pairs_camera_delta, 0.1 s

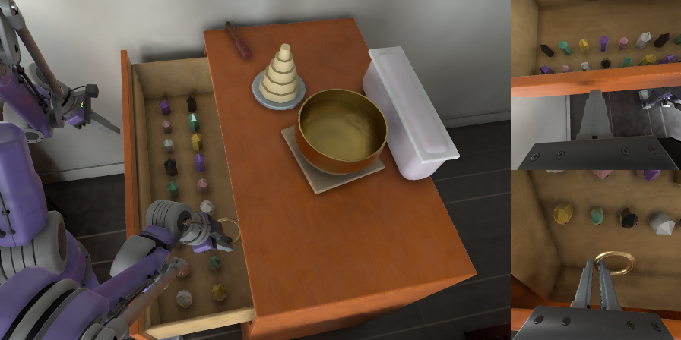R -68 183 922, 41 37 83, -20 -86 48, 10. L -383 -106 1015, 44 35 83, 20 86 -47, 0. Camera 1041, 6 -49 -87

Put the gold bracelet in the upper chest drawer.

R: position x=+19 y=+17 z=+40 rotation rx=+0.0 ry=-0.1 rz=+0.1 grip=-10 | L: position x=+0 y=+0 z=+0 grip=+1
